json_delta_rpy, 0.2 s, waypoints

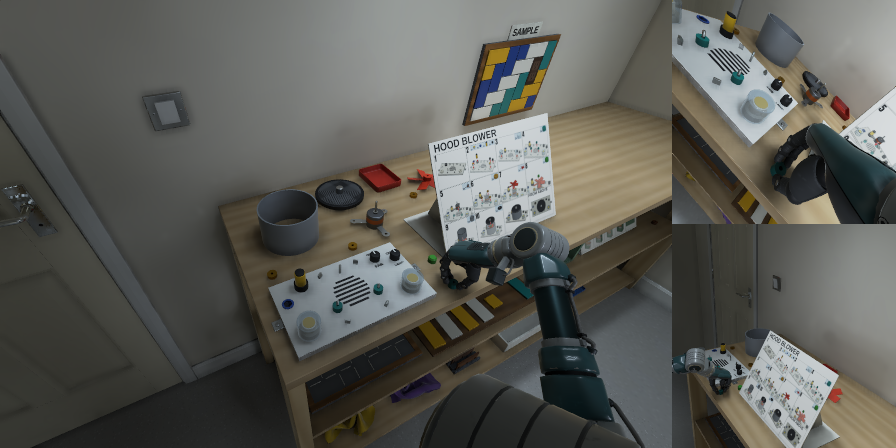R 252 -617 898, 5 -1 -100, 100 -8 5, 14, tips 14 32 124, 24 60 126, 6 61 125, -10 40 60, -21 41 54. Base. Head -46 40. Camera 109 -67 1493, 53 -55 -64, -72 -69 0

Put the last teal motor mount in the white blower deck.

{"arm": {"position": {"x": 0.0, "y": -0.1, "z": -0.2}, "grip": 0.00, "thumb": {"thumb_x": 1.4, "thumb_y": 7.7, "thumb_z": -1.8}, "index": {"index_x": -1.2, "index_y": -5.8, "index_z": -1.6}, "middle": {"middle_x": 0.5, "middle_y": -3.3, "middle_z": -1.1}, "ring": {"ring_x": 0.0, "ring_y": 1.0, "ring_z": -3.4}, "little": {"little_x": -0.1, "little_y": 0.0, "little_z": -2.3}}, "base": {"forward": 0.1, "left": 0.1, "turn_left": 0.0}}
